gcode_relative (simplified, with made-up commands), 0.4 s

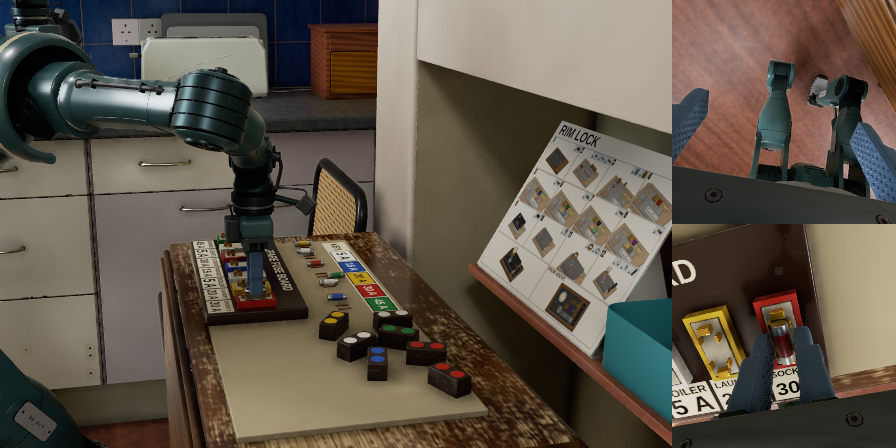R 294 -391 813, 0 0 -100, -66 -75 0, 18. L 311 167 1076, 0 0 -100, 0 -100 0, 110. Base. Camera -702 -1288 1294, 77 57 -27, 60 -80 1

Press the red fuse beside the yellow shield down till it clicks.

T1 G91 G1 X-0.2 Y0.1 Z8.3 A0.0 B0.0 C0.0 S0.0
